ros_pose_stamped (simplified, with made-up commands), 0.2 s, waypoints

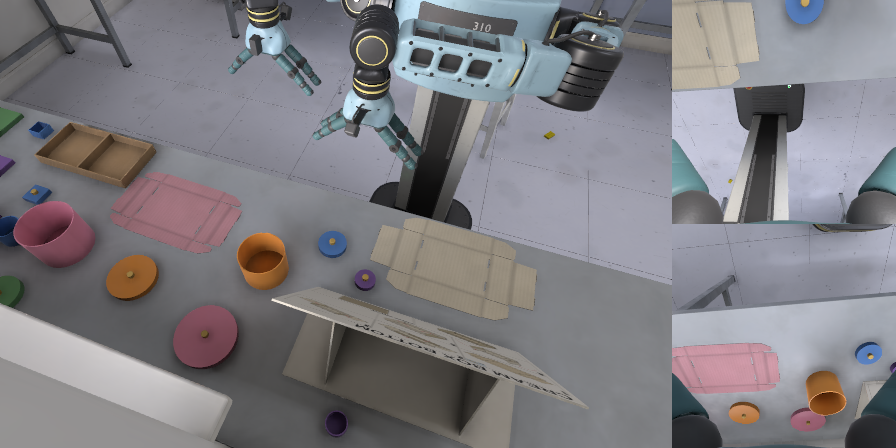R 325 -346 252, 0 0 -100, 0 100 0, 112, tips 19 -94 113, 19 94 113, -19 94 113, -19 -94 113. L 431 -87 247, 0 0 -100, 0 -100 0, 112, tips 19 95 113, 19 -95 113, -19 -95 113, -19 95 113. Base. Camera 946 85 781, -51 -24 -82, -41 91 -1
right_pose: {position: {x: 0.3247, y: -0.3456, z: 0.2519}, orientation: {x: 0.000, y: -1.000, z: -0.001, w: 0.001}}
right_gripper: {position: 0.1117}
right_thumb: {thumb_x: 0.0186, thumb_y: -0.0942, thumb_z: 0.1131}
right_index: {index_x: 0.0186, index_y: 0.0944, index_z: 0.1128}
right_middle: {middle_x: -0.0186, middle_y: 0.0944, middle_z: 0.1128}
right_ring: {ring_x: -0.0186, ring_y: -0.0944, ring_z: 0.1128}
left_pose: {position: {x: 0.4309, y: -0.0872, z: 0.2470}, orientation: {x: -1.000, y: 0.000, z: 0.001, w: 0.001}}
left_gripper: {position: 0.1117}
left_thumb: {thumb_x: 0.0186, thumb_y: 0.0946, thumb_z: 0.1128}
left_index: {index_x: 0.0186, index_y: -0.0947, index_z: 0.1127}
left_middle: {middle_x: -0.0186, middle_y: -0.0947, middle_z: 0.1127}
left_ring: {ring_x: -0.0186, ring_y: 0.0948, ring_z: 0.1127}
base: {forward: 0.0000, left: 0.0000, turn_left: 0.000}

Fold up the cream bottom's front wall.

right_pose: {position: {x: 0.3246, y: -0.3455, z: 0.2521}, orientation: {x: 0.000, y: -1.000, z: -0.001, w: 0.001}}
right_thumb: {thumb_x: 0.0186, thumb_y: -0.0940, thumb_z: 0.1133}
right_index: {index_x: 0.0186, index_y: 0.0942, index_z: 0.1131}
right_middle: {middle_x: -0.0186, middle_y: 0.0942, middle_z: 0.1131}
right_ring: {ring_x: -0.0186, ring_y: -0.0942, ring_z: 0.1131}
left_pose: {position: {x: 0.4308, y: -0.0871, z: 0.2471}, orientation: {x: -1.000, y: 0.000, z: 0.001, w: 0.001}}
left_thumb: {thumb_x: 0.0186, thumb_y: 0.0943, thumb_z: 0.1132}
left_index: {index_x: 0.0186, index_y: -0.0948, index_z: 0.1130}
left_middle: {middle_x: -0.0186, middle_y: -0.0948, middle_z: 0.1130}
left_ring: {ring_x: -0.0186, ring_y: 0.0949, ring_z: 0.1129}
base: {forward: 0.0005, left: 0.0528, turn_left: -0.083}
